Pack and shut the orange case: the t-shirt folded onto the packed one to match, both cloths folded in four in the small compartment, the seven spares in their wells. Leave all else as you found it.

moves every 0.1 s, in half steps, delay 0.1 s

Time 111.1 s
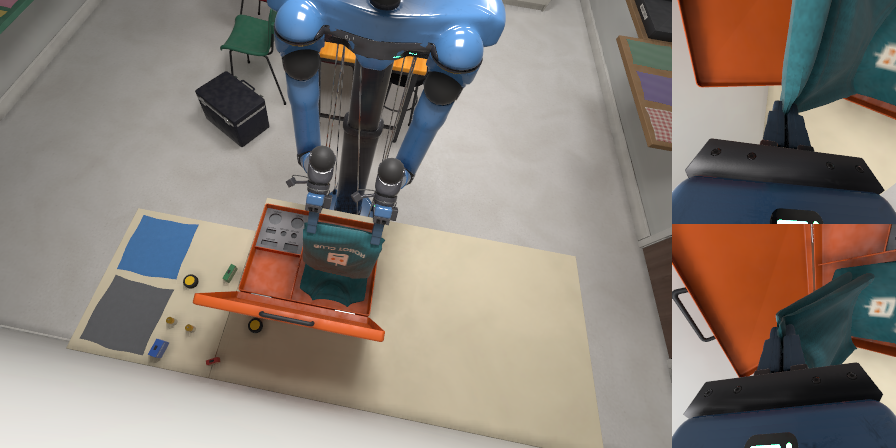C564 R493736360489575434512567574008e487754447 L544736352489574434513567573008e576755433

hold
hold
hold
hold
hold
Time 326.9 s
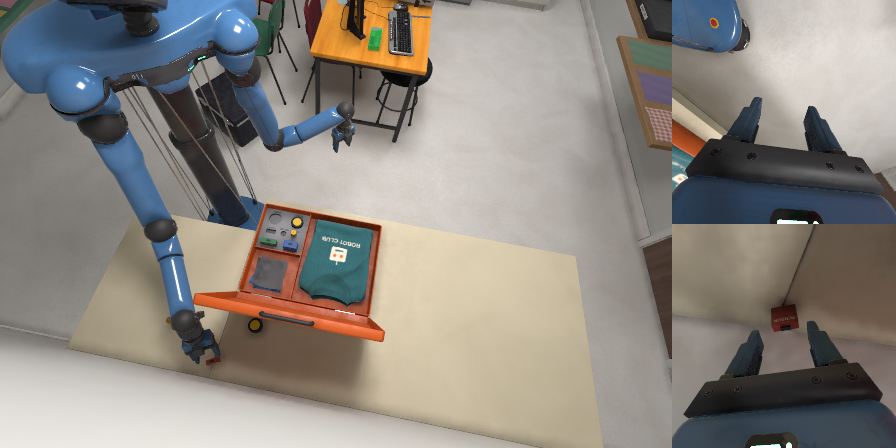C564 R402826270513591460595500532063e365758367 L521807503500600500582500558060e448771479

R508520487500502500496
R508524487
R506528491500500500494
R503526493500500500500
R502524496
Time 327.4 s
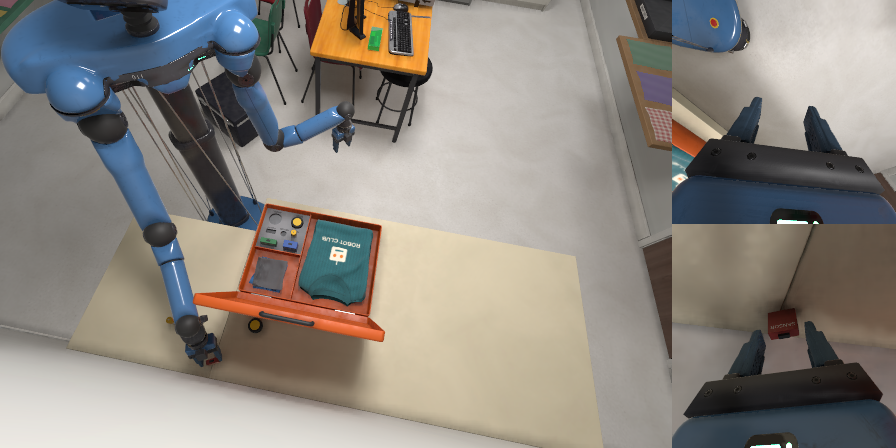C564 R404833268513591460595500531057e368753361 L521807502500600500582500558060e448771479

R502516499
R500508500
R498504501
hold
hold
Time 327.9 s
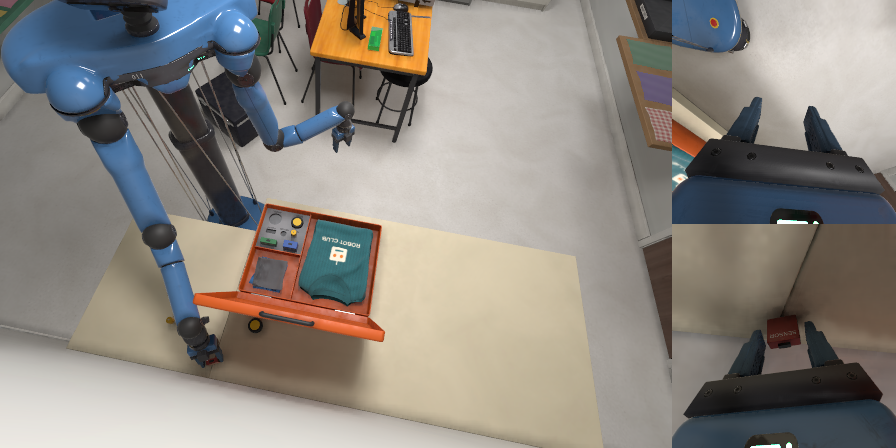C564 R404836267513591460595500531057e368751359 L521807502500600500582500558060e448771479

R500500500500500500460
R500500500500500500460
R500500500500500500460
hold
R500498500500500500460
R500498500500500500490
R500500500500500500490
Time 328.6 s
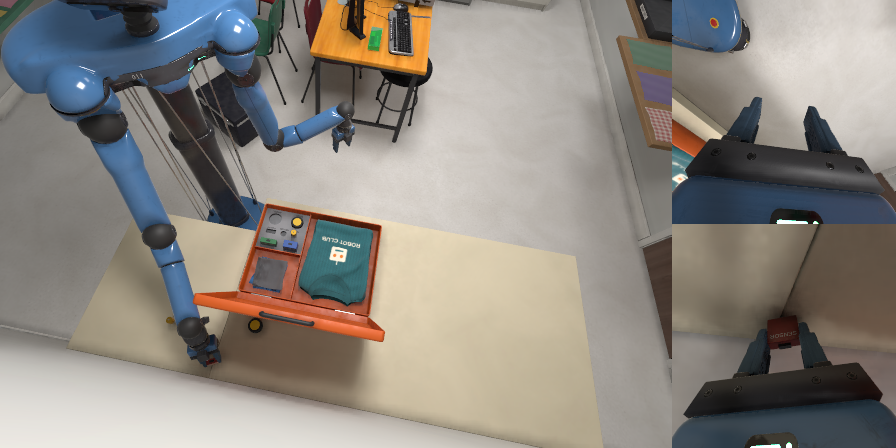C564 R404836267513591460595500531041e368751359 L521807502500600500582500558060e448771479

R500500500500500500490
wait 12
R498484504500498500500
R496468508
R494464509500496500500
R494466509
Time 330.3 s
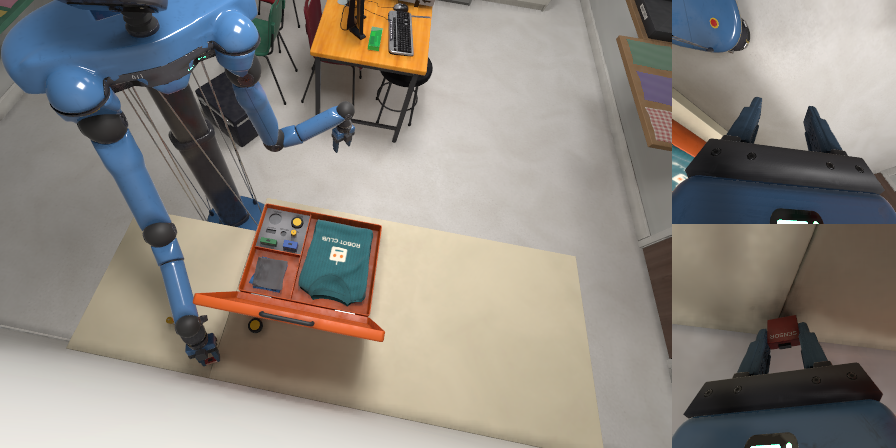C564 R403831269514591460595500533041e366755363 L521807502500600500582500558060e448771479

R494470509500496500500
R493472510500494500500
R489476513500490500500
R486480515500488500500
R482482523500484500500
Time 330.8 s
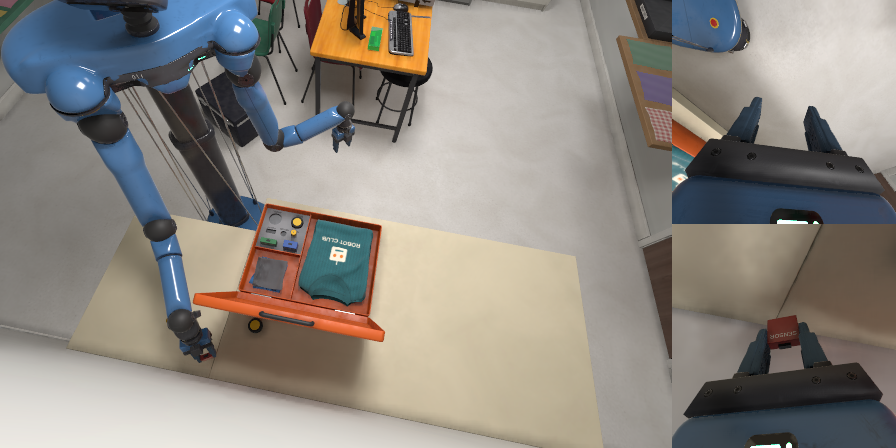C564 R401824272517591461592500540041e363759369 L521807502500600500582500558060e448771479

R479480525500482500500
R474480529500482500500
R469480532500482500500
R467480539500480500500
R465480543502478499500
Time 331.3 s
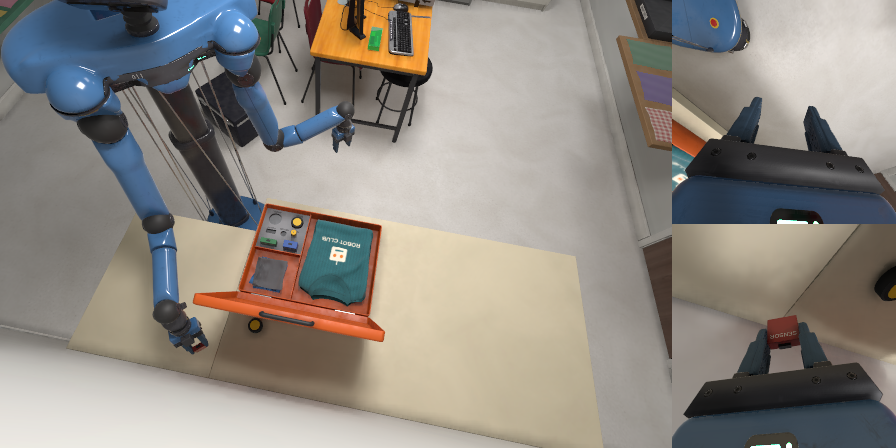C564 R393818281523591465583500556041e356765378 L521807502500600500582500558060e448771479

R464482546502476499500
R464484549500476500500
R469484552500474500500
R477486556500474500500
R488488555500472500500
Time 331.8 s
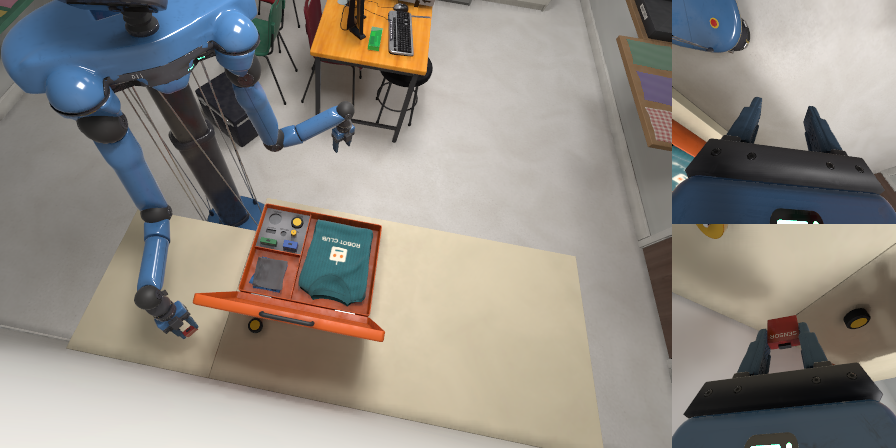C564 R384813295532590471568500574041e351769390 L521807502500600500582500558060e448771479

R501490556501470502500
R509490560501470502500
R514490564500468500500
R518490569502468499500
R519490573502466499500
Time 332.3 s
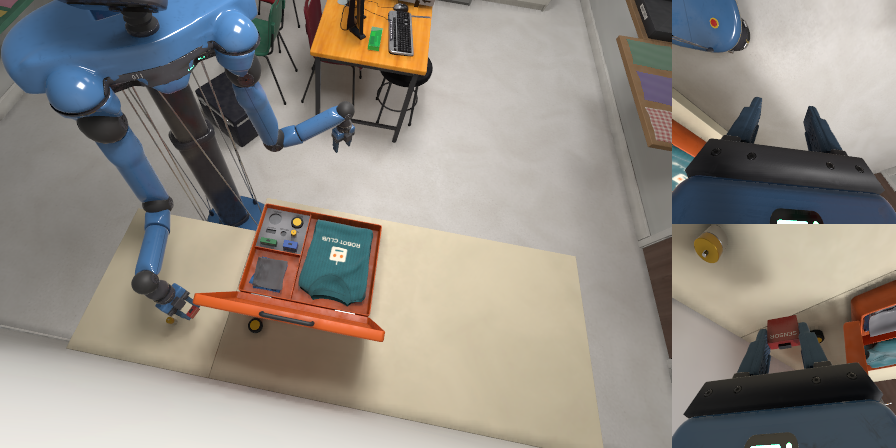C564 R387810312538591482543500590041e349772400 L521807502500600500582500558060e448771479

R522490578500464500500
R524492581500466500500
R526492583502466499500
R527492584502464499500
R527494584500462500500
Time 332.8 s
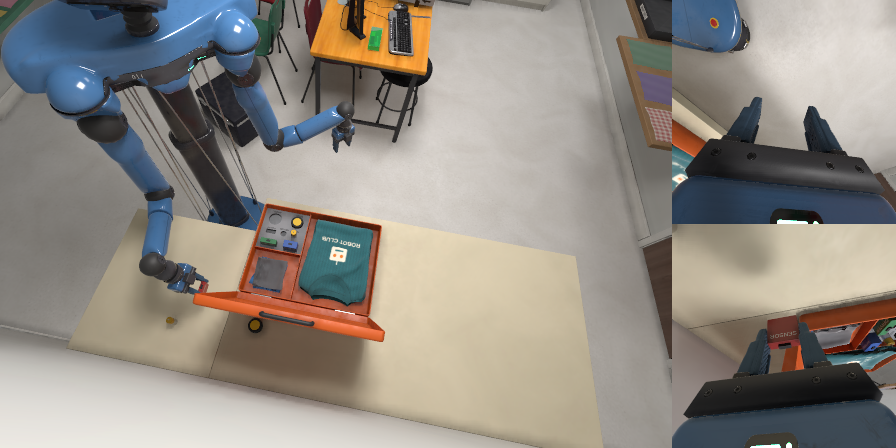C564 R393808335542591495511500599041e346772412 L521807503500600500582500558060e448771479

R528496583500462500500
R529498580502464499500
R529498578502464499500
R532500575500462500500
R540500572500464500500
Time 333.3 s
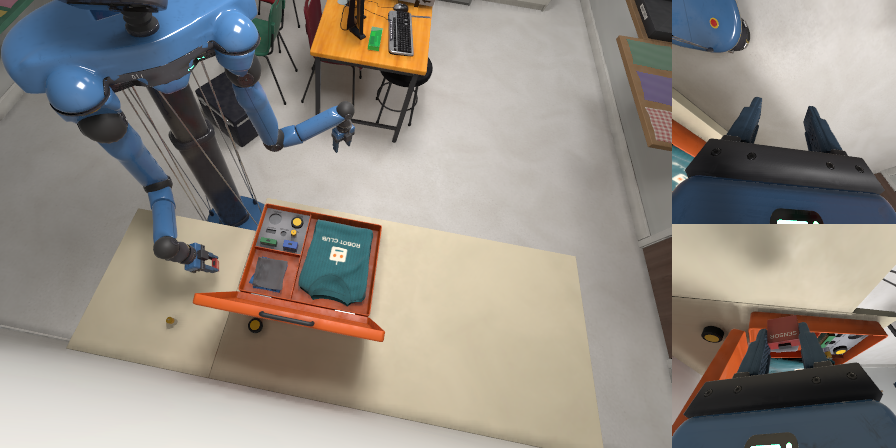C564 R401807357541591510475501597041e342772420 L521807503500600500582500558060e448771479

R549502571502464499500
R555502569502464499500
R557504565502466499500
R559504561502466499500
R560504558502468499500
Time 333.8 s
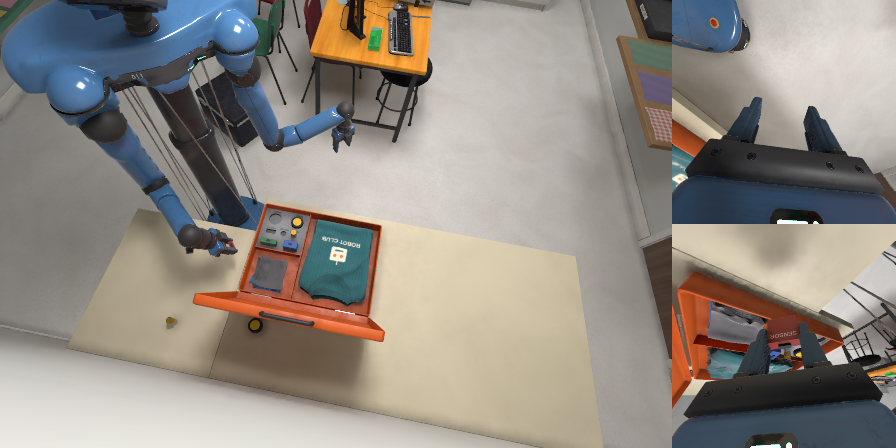C564 R416809376535591524444500583041e341772418 L521807503500600500582500558060e448771479

R560504555500468500500
R556504550500470500500
R553506546502470499500
R547506540502472499500
R541504537502474499500
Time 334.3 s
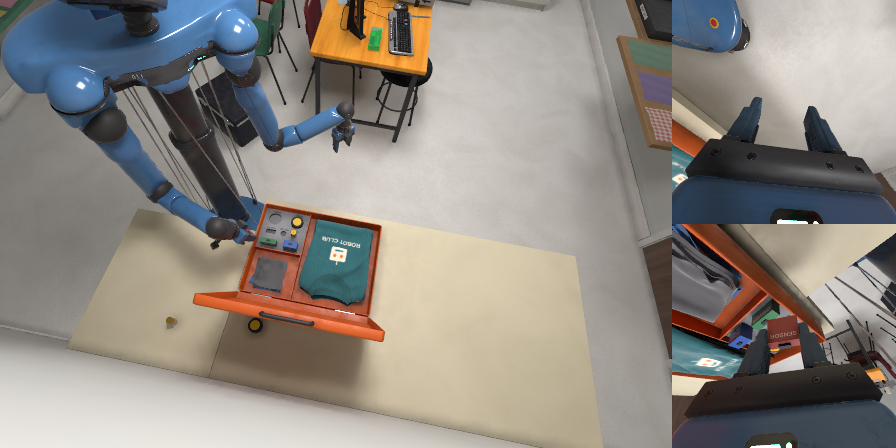C564 R430810390526591533422500563041e348772412 L521807503500600500582500558060e448771479

R536506536500474500500
R531506532500476500500
R530506530500478500500
R528508529500478497500
R524510527502478499500
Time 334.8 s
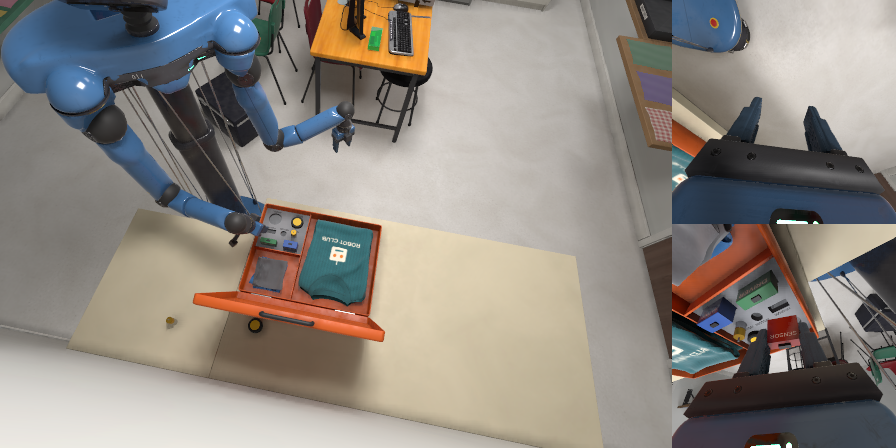C564 R439812399518591538410500543041e356772408 L521807503500600500582500558060e448771479

R522510524500480500500
R517510520500482500500
R513512515500482500500
R508514511500484500500
R505514506499486498500
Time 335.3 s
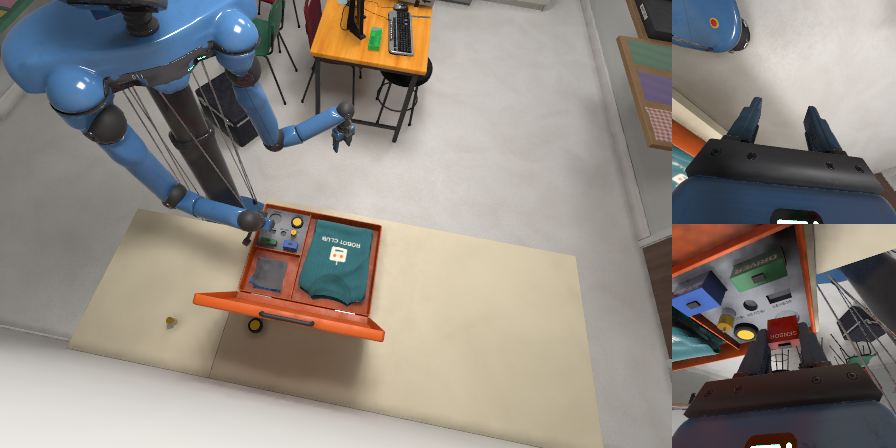C564 R444816404511591541404500528041e362771407 L521807503500600500582500558060e448771479

R501516502500488500500
R500520500500492500500
R500526500500494500500
R500534500500496500500
R500536500499496498500
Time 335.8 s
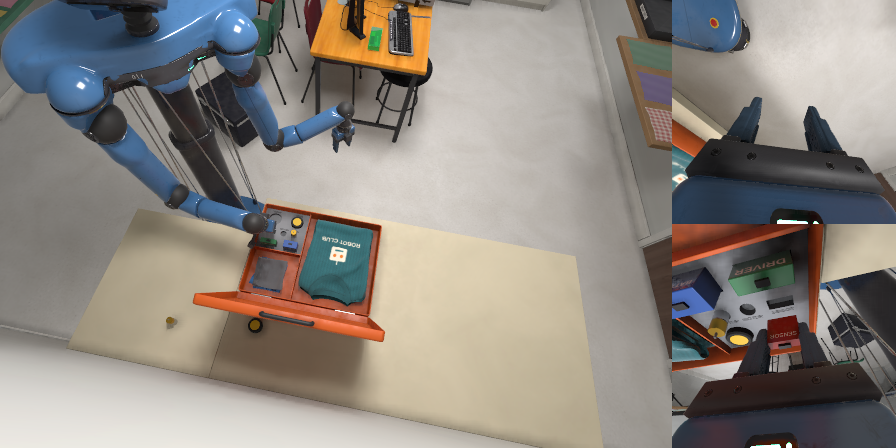C564 R444823404508591542402500519041e364770406 L521807502500600500582500558060e448771479

R498534501499496498500
R498520501
R500506500
hold
hold
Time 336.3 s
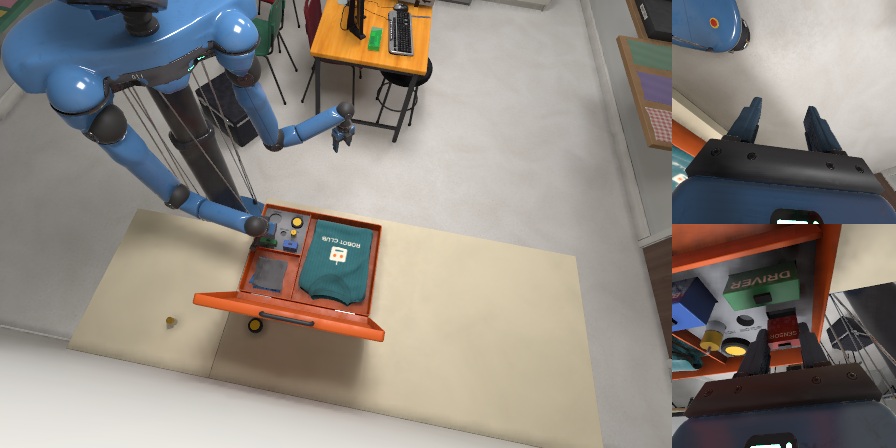C564 R444828404508591541401500517041e364770407 L521807502500600500582500558060e448771479

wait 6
R499502498
R500506497
R502510499
R500510500
R500510500
R500510500
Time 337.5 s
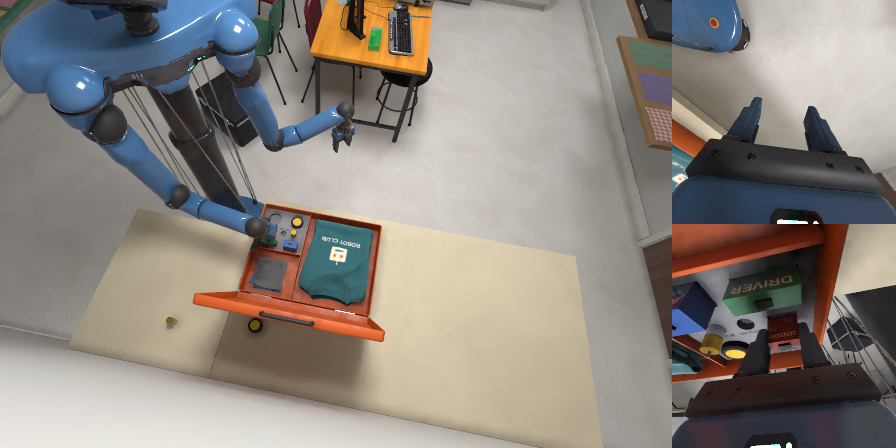C564 R444830404508591542401500517041e364770406 L521807502500600500582500558060e448771479

R500510500
R500510500
R500512500
R500510500
R498510501
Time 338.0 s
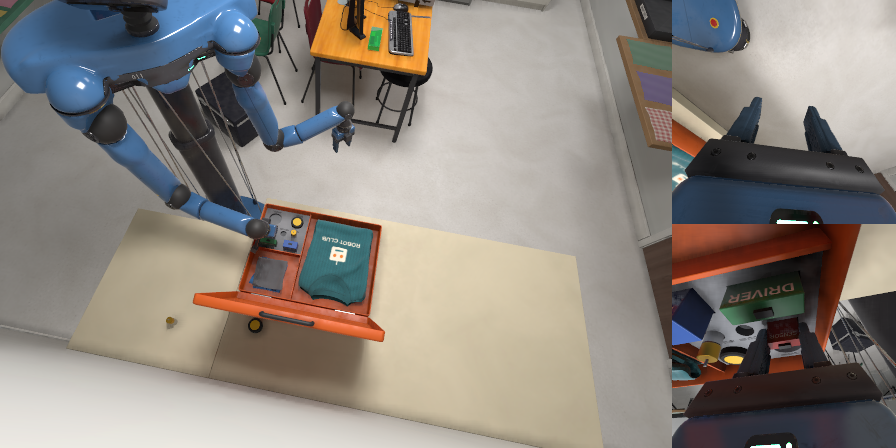C564 R444833404507591542401500517041e365770406 L521807502500600500582500558060e448771479

R498510501
hold
R500500500
hold
hold
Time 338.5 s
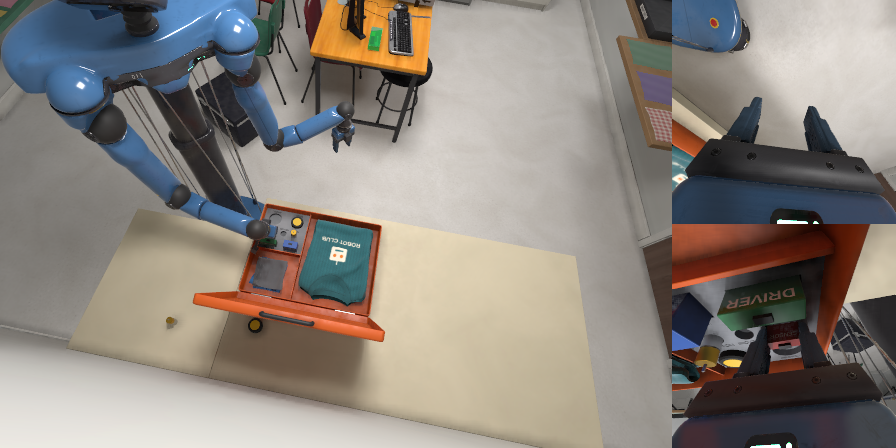C564 R444834404508591541401500517041e365770406 L521807503500600500582500558060e448771479

hold
hold
hold
R498500501500500500514
R498500501500500500507
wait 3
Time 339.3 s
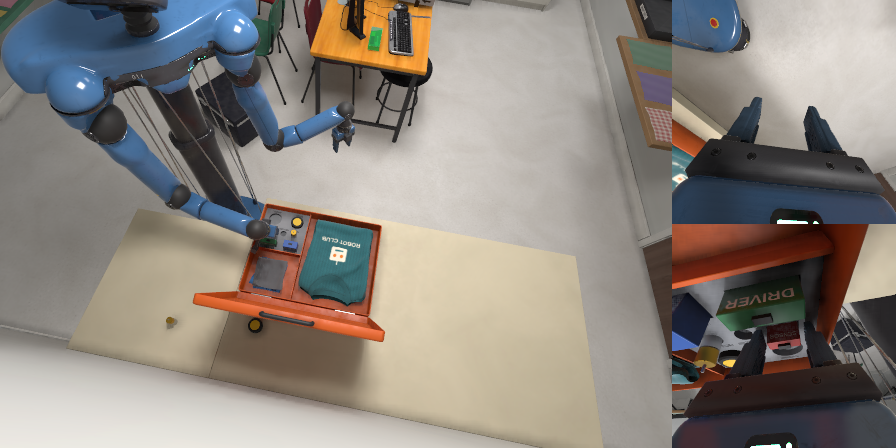C564 R444834404508591541401500517055e365770406 L521807502500600500582500558060e448771479

hold
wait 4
R499496498
R499484498
R500468500
R500452500
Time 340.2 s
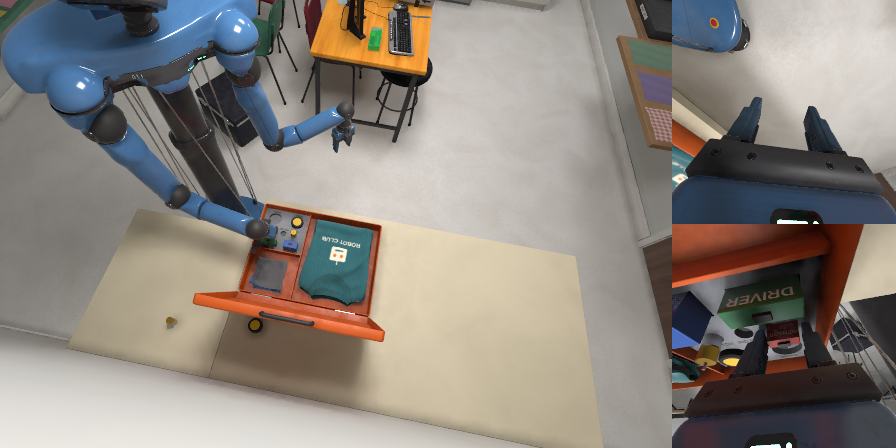C564 R444832404508591541401500517048e364770406 L521807502500600500582500558060e448771479

R500450500
R500468500
hold
hold
R500498500
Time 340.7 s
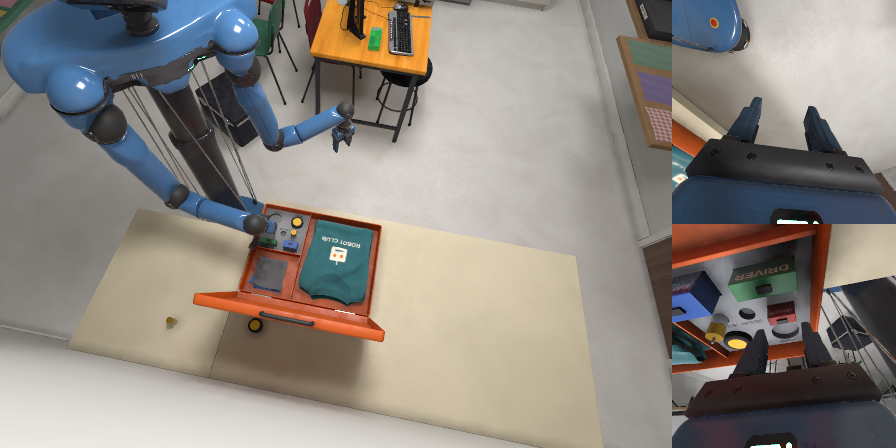C564 R444824404508591541401500517048e364770406 L521807503500600500582500558060e448771479

R498492497501504502500
R495484494500508503500
R491480491497512502500
R487480489496512501500
R485480489497512500500
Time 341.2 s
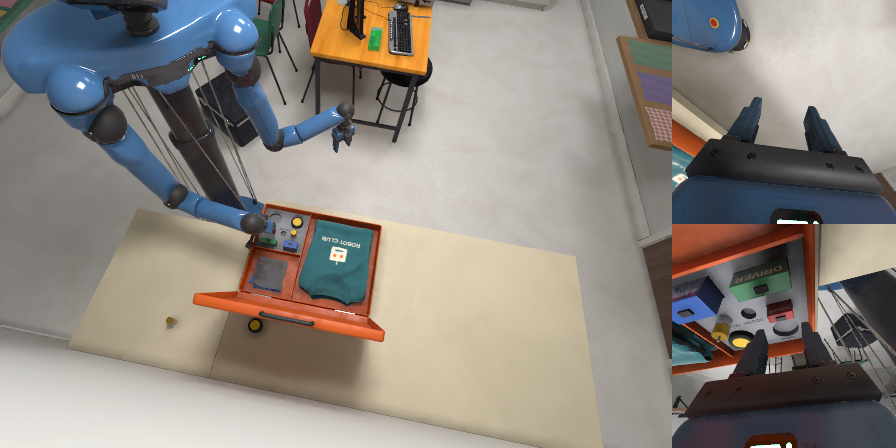C564 R442819402510591539403500525048e362771407 L521807503500600500582500558060e448771479

R483480487498514501500
R481482484497516502500
R479484481497516502500
R475486479497516502500
R471490477495518504500
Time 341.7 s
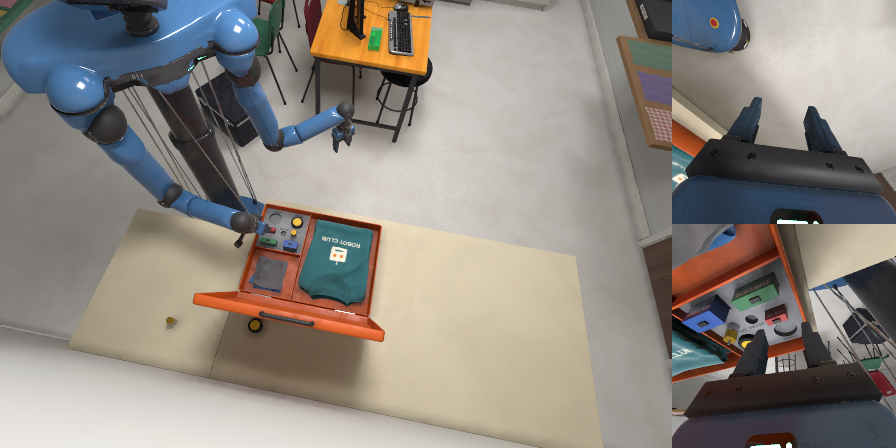C564 R437815397514593535408499539048e356772409 L521807502500600500582500558060e448771479

R464490471494520505500
R458490466494522505500
R453490460495522506500
R447490454495524506500
R441490449494526505500
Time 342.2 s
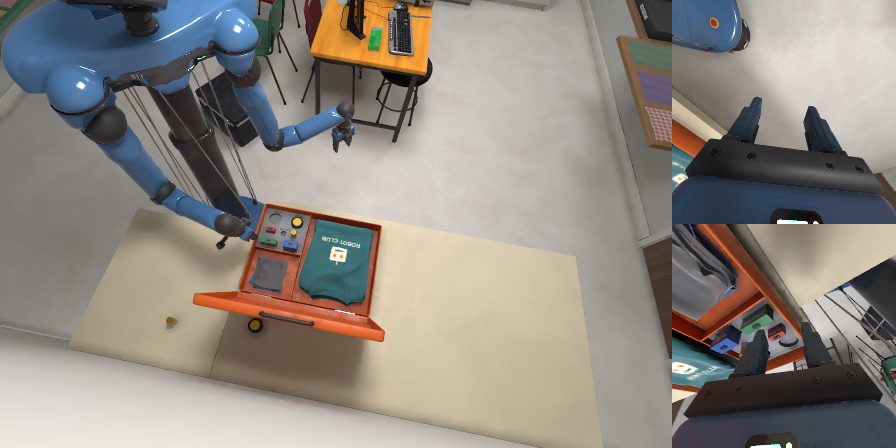C564 R425812387516595527418498558048e348772412 L521807503500600500582500558060e448771479

R434492444495528506500
R434492439493528507500
R430492435492528506500
R428494431493530507500
R428496429491530509500
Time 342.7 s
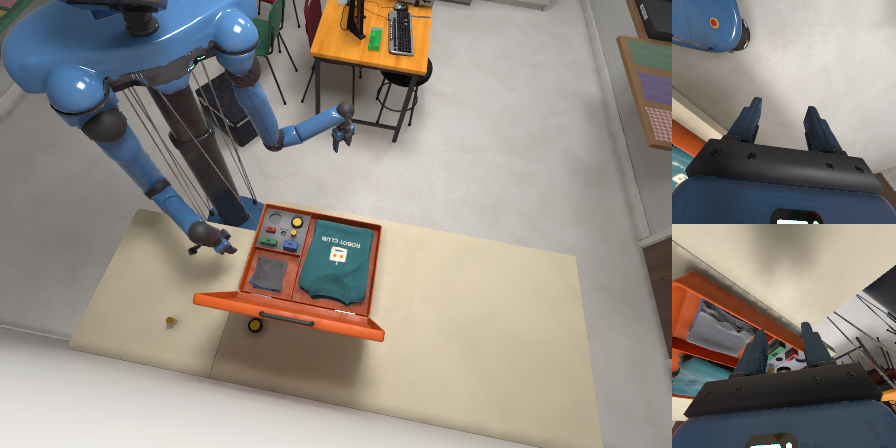C564 R406810370517597516437498578048e343772416 L521807503500600500582500558060e448771479

R431500429491530509500
R435500428493530507500
R439500426496528508500
R439502426496528508500
R441504426496526508500
